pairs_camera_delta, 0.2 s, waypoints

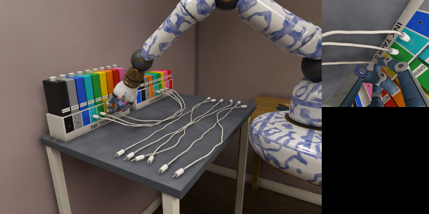R -175 19 923, -45 70 56, -70 -66 26, 20, tips 0 28 99, 7 10 148, -8 10 147. Base. Camera 352, -4 -95 -31

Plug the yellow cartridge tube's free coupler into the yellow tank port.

position x=+0 y=+1 z=-1 rotation rx=+0.0 ry=+0.1 rz=+0.0 grip=-4 thumb thumb_x=+0 thumb_y=+0 thumb_z=+0 index index_x=-16 index_y=-8 index_z=-10 middle middle_x=+17 middle_y=-7 middle_z=-10 | base forward=+0 left=+0 turn_left=+0.0
